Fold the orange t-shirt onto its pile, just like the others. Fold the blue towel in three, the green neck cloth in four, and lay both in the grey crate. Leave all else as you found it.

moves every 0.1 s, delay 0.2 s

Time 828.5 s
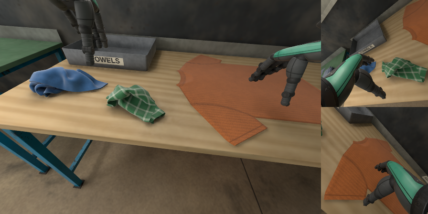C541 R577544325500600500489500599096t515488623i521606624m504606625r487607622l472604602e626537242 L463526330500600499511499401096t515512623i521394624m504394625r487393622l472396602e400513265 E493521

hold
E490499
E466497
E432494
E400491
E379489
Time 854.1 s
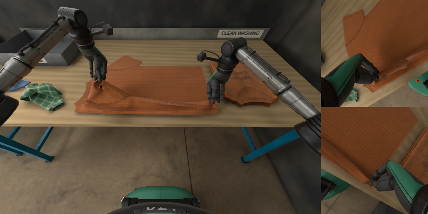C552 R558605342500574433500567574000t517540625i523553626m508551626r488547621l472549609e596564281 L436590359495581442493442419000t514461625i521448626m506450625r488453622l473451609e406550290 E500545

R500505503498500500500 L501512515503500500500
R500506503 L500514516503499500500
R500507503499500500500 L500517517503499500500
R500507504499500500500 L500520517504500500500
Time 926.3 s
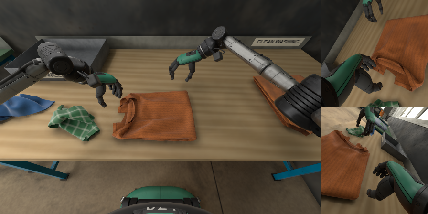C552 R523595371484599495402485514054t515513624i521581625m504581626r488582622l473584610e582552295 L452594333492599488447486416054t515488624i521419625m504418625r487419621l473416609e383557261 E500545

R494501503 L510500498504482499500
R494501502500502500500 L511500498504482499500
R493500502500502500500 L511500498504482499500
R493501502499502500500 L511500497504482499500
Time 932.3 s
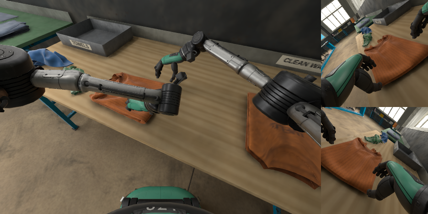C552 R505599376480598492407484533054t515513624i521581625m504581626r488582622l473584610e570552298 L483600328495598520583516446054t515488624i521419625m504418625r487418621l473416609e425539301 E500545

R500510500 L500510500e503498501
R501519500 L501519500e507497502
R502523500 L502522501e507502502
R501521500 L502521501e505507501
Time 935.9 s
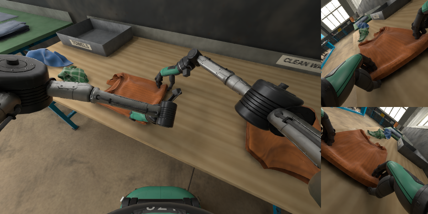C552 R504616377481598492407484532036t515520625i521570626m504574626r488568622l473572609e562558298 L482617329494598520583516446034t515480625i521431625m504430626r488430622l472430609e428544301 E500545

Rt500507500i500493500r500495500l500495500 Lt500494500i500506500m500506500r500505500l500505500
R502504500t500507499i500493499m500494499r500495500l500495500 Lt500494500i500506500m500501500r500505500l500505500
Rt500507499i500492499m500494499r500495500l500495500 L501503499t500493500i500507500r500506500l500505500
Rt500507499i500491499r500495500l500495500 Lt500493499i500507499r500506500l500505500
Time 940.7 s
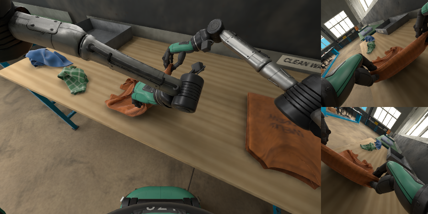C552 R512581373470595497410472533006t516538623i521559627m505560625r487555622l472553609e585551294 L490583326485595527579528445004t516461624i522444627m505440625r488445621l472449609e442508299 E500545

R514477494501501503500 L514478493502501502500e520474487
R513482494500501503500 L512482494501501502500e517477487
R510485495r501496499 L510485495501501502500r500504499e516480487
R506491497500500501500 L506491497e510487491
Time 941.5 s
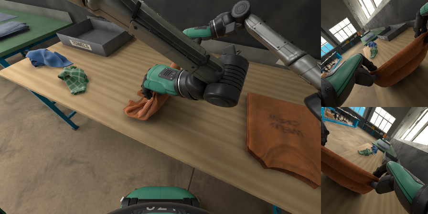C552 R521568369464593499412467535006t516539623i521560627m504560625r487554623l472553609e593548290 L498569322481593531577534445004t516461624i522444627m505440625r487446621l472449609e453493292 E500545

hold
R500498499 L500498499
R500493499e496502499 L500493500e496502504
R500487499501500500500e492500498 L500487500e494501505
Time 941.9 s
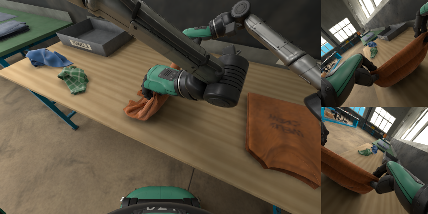C552 R521568369464593499412467535006t516539623i521560627m504560625r487554623l472553609e593548290 L498570321481593530577533445004t516461624i522444627m505440625r488446621l472449609e453493291 E500545

R499482499e490492497 L499483499e494496504
R500478499e489486497 L499479498501500500500e495492502
R500474499e489483498 L500475499e495489501
R500473499e489482499 L500473499e494489500
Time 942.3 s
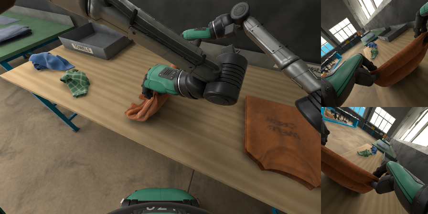C551 R521568371464593499412466534006t516539623i521560627m504560625r487554623l472553609e591552291 L498569323481593530577533445004t516461624i522444627m505440625r488446621l472449609e451497295 E500545

R500477500e491482498 L500476500e495488500
R499480500e492481498 L500479500e497487499
R500480500e492480498 L500480500e498486498
R500479500e492480498 L500479500e499483498
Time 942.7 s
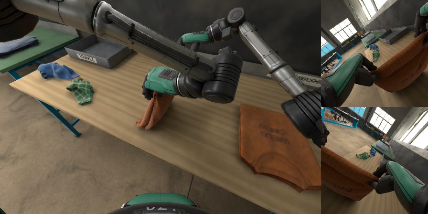C549 R521567374464593500412466534006t516539623i521560627m504560625r487554623l472553609e586554294 L498569327481593531577534445004t516461624i522444627m505440625r488446621l472449609e448503299 E500545

R500479500e493479498 L500479500e499481497
R499479499e493479498 L500479500e500481497
R500479500e493479498 L500479500e500480497
R500479500e493479499 L500479499e500480497
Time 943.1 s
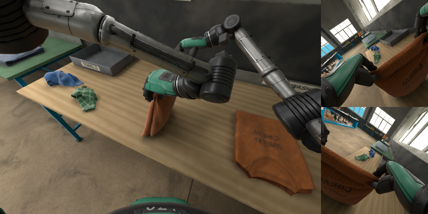C547 R521568378464593500412466534006t516539623i521560627m504560625r487554623l472553609e583556296 L498570330481593531577534445004t516461624i522444627m505440625r488446621l472449609e448506301 E500545

R500480500e494479499 L500480499e500481498
R500479500e494479499 L499479500e499480498
R500479500e494479499 L500478500e500479498
R500479500e494479499 L500478500e500479498
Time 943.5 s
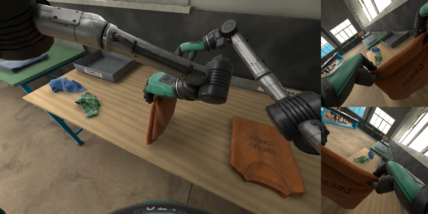C546 R521569380464593500412466534006t516539623i521560627m504560625r487554622l472553609e580557298 L498571332481593531577534445004t516461624i522444627m505440625r488446621l472449609e448507302 E500545

R500479500e494479499 L500479500e500480499
R499479499499500500500e493480500 L500479500e500480499
R500482499e493482499 L500482500e501481499
R500487500e494485499 L500487499499500500500e502483500
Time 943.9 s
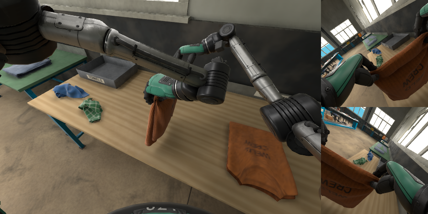C545 R521570382464593500412466534006t516539623i521560627m504560625r487554622l472553609e577558299 L498572334481593531577534445004t516461624i522444627m505440625r488446621l472449609e447508303 E500545

R499492500e495492499 L500492499e501489500
Re496499500
hold
hold
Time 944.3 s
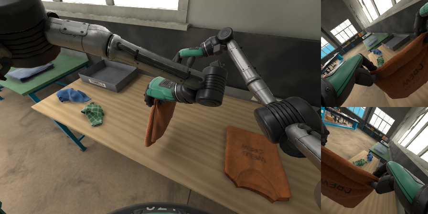C545 R521573382464593499412467535006t516539623i521560627m504560625r487554622l472553609e575560300 L498574335481593530577533445004t516461624i522444627m505440625r488446621l472449609e448510303 E500545

hold
hold
hold
hold
hold
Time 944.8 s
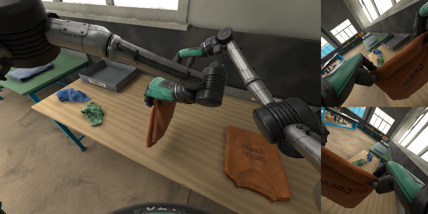C545 R521573382464593499412467535006t516539623i521560627m504560625r487554622l472553609e574560300 L498574335481593530577533445004t516461624i522444627m505440625r488446621l472449609e448510303 E500545

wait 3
R502499496500502499500 L497499498500502500500
R503499492500505499500 L494499497499505499500e491489496
R504499489499507498500t504535482 L492498496499507498500e486485494
R504498487499508498500 L491498494499508498500e483487494
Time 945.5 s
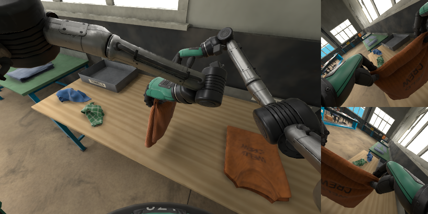C545 R521573381465594500413468537006t516539623i521560627m504560625r487554622l472553609e577562298 L497574334482594530576533443004t516461624i522444627m505440625r488446621l472449609e446508302 E500545

R504498486499508498500 L490499493498508498500e480491495
R504498485499508498500i498472488 L489499494498509498500
R504499484498509498500 L488498495498510498500e473500497
R504499483498510498500r501493497 L488499495497510498500e472501496
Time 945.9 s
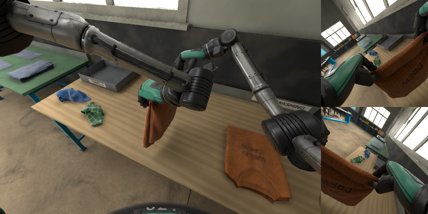C545 R523572377468595502416471546006t515539624i521560627m504560625r487554623l472553609e582566294 L494574333488595530570530435004t516461624i522444627m505440625r488446621l472449609e440504301 E500545

R504499481498511497500t505536481m500489495l500499500 L488499495497511498500e471500494
R505499480498511497500 L488499495498512498500e470499491
R505498479498511497500 L488498495497512498500
R504499479497511497500i496472488 L488499496497512498500
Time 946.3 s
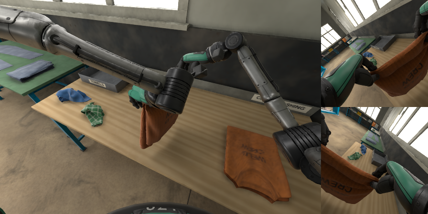C545 R525573369472596504423475559006t515538624i523559627m504560625r487553622l472553609e589571288 L489574330495596528560525424004t517461624i522444627m505440625r488447621l472449609e428504299 E500545

R503499478497512498500 L489499497497512498500
R503499478497512498500 L489499497497512498500r500502499
R503499477497512497500 L489499497496512498500
R503498477496512497500 L489499497496512499500
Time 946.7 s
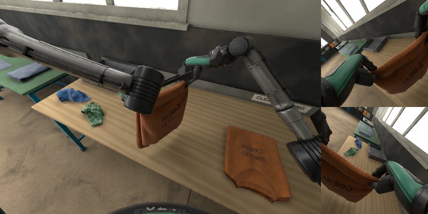C545 R527572360477597505434480572006t514538624i523558627m503560625r487552622l472552609e595573281 L485574329503597523546519413004t517461624i522444627m505441625r488447620l472449609e414504294 E500545

R502499477496512498500 L490499498497512499500
R502499477497511498500 L491499498497512499500e474506482
R501499477497511498500 L492499498496512499500e476505481
R500499478496511498500l500499500 L492499498496512499500e478506481
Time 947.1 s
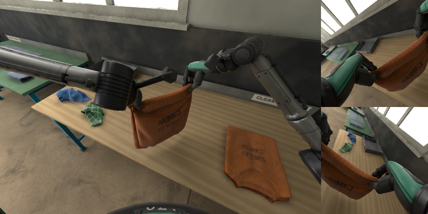C545 R528572349481598504449487585006t513537624i522558627m503560625r487552622l472552609e601573276 L480574327510598516527513405004t517462624i522444627m505441624r488447620l472449609e399507285 E500545

R500499478496511498500t507538481 L493499499496511499500
R500499479496510499500 L494499499497511499500
R499500481496509499500t507538480m501489495 L495499499497510500500
R499499482497509499500i496473488 L495499499497509500500
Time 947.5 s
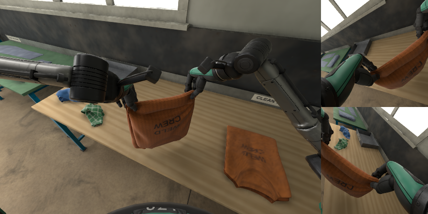C545 R528572340484599502462492592006t513537624i522557627m503560625r487552622l472551609e602573274 L477574326513599509512508401004t518462624i522444627m505441624r488447620l472449609e392510279 E500545

R499499483497508499500 L496499500497509500500
R499499484497508499500 L497500500497508500500
R498499486498507499500 L497500500498507500500
R499499488498505500500i496474488 L498499500498506500500
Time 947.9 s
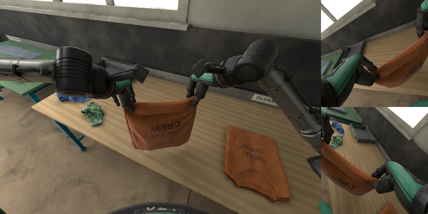C545 R528573332485599499475497597006t512537624i523556627m504560625r487553622l472551609e602574274 L475574326514599503497503400004t518462624i522444627m505441624r488447620l472449609e387513274 E500545

R499499493499503500500 L499499500
L500499499500501500500
hold
hold
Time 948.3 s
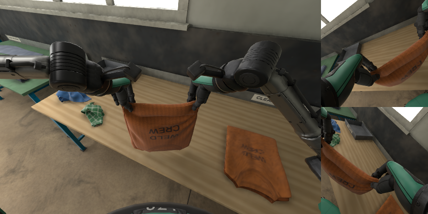C545 R527572327486599498483499599006t511537624i522556627m504560625r487553622l472551609e602574274 L475574326514599499489500401004t518462624i522444627m505441624r488447620l472449609e385514272 E500545

hold
B499496497
B498490492
B497483486
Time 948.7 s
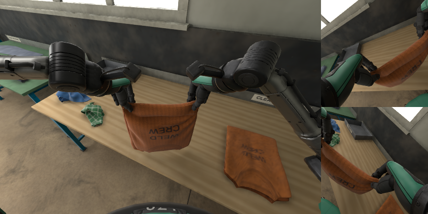C545 R527572327486599498483499599006t511537624i522556627m504560625r487553622l472551609e602574274 L475574325514599499489501401004t518462624i522444627m505441624r488447620l472449609e385514272 E500545

R506500499500500500500 B495477481
R506500499 B493471476
B492465471
B491460467
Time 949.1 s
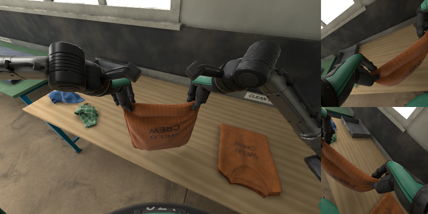C545 R528572327486599498483500599006t511537624i522556627m504560625r487553622l472551609e603574274 L475574325514599499489501401004t518462624i522444627m505441624r488447620l472449609e386514272 E500545

B490457464
B489454462
B489451460
B488450459
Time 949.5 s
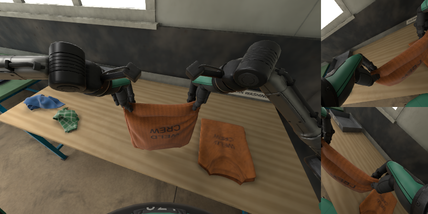C545 R527572327486599498483500599006t510537624i522556627m504560625r487553622l472551609e602574274 L475574325514599499489501401004t518462624i522444627m505441624r488447620l472449609e385514272 E500545

B488450459
B489451459
B489454461
L498500500 B489457464
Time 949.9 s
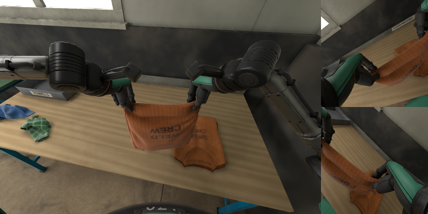C545 R527573327486599498483500599006t510537624i522556627m504560625r487553622l472551609e605574272 L475574325514599499489501401004t519462624i522444627m505441624r488447620l472449609e388514273 E500545

B491460467
B493465471
Rm501488495 B494470475
B495476480
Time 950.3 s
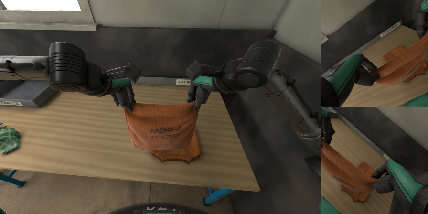C544 R527572327486599498483499599006t509537624i522556627m504560625r487553622l472551609e601574274 L475574326514599499489501401004t519462624i522444627m505442624r488448620l472449609e385514272 E500545

B496483486
B498490492
hold
hold
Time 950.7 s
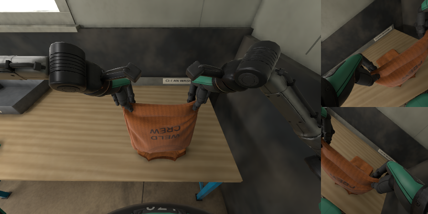C545 R527573327486599498483499599005t509537624i522555627m504560625r487553622l472551609e600574274 L474574326513599499489501401004t519462624i522444627m505442624r488448620l472449609e384514272 E500545

hold
hold
hold
hold
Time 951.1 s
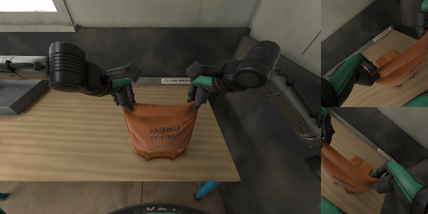C545 R527572327486599498483499599005t509537624i522555627m505560625r487553622l472551609e602574274 L475574326514599499489501401004t519462624i522444627m505442624r488448620l472449609e385514272 E500545

hold
hold
hold
hold
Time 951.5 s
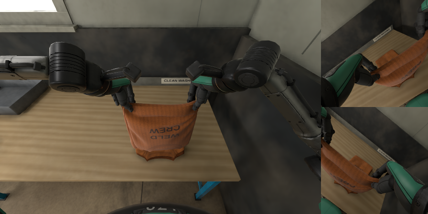C544 R527572327486599498483499599005t509537624i522555627m505560625r487553622l472551609e601574274 L475574326514599499489501401004t519462624i522444627m505442624r488448620l472449609e385514272 E500545

hold
hold
hold
hold
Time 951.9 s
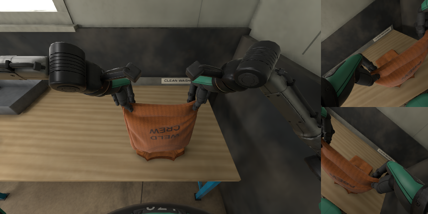C545 R527572327486599498483499599005t509537624i522555627m505560625r487553622l472551609e602574274 L475574326514599499489501401004t519462624i522444627m505442624r488448620l472449609e385514272 E500545

hold
hold
hold
hold
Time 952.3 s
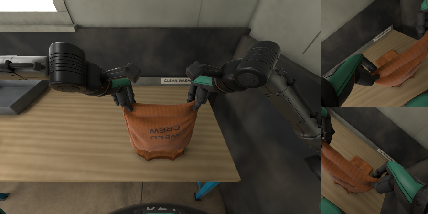C545 R527572327486599498483499599005t509537624i522555627m505560625r487553622l472551609e602574274 L475574326514599499489501401004t519462624i522444627m505442624r488448620l472449609e385514272 E500545

hold
hold
R499502494498500499500 L499502496498500500500
R498505489495500499500 L499505493495500500500
R498507487494500499500e503496500 L499507492493500501500
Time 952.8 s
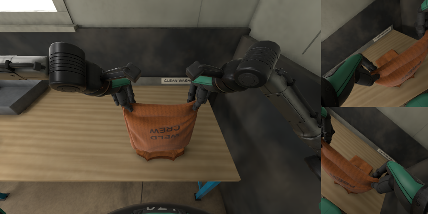C545 R527573326487599497483501599005t509537624i522555627m505560625r487553622l472551609e601574274 L475574325514599498489499401004t519462624i522444627m505442624r488448620l472449609e385514272 E500545

R499508487493499499500e508491500 L499508492493500501500
R500510489493500499500e505494500 L499510493493500501500
R500513491493500499500e501500499 L500513494493500501500
R500518493493500499500 L500517496494500500500
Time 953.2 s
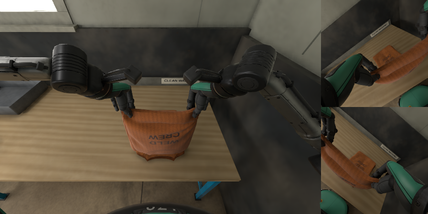C545 R527576321488599489483509598005t509537624i522555627m505560625r487553622l472551609e603572274 L474577322513599489489491401004t519462624i522444627m505442624r488448620l472449609e385514273 E500545

R500521495494500499500 L499521497495500500500
R500521498496500499500 L499521498495500501500
R500519501497499499500 L500519500496500501500
R500516510497499499500 L501516509497500500500
